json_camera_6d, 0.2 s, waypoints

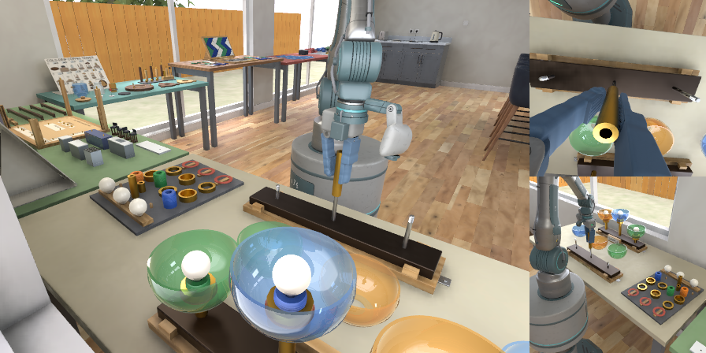R 178 1 718, -2 90 44, 66 34 -67, 21. Base. Camera 484, 1 -90 -44
{"arm": {"position": [0.178, 0.001, 0.718], "rotation": [0.748, -0.280, 0.602, 0.664, 0.338, -0.667], "gripper": 0.021}, "base": [0.000, 0.000, 0.000]}

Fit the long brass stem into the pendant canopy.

{"arm": {"position": [0.177, 0.026, 0.731], "rotation": [0.747, -0.277, 0.604, 0.664, 0.336, -0.668], "gripper": 0.012}, "base": [0.000, 0.000, 0.000]}
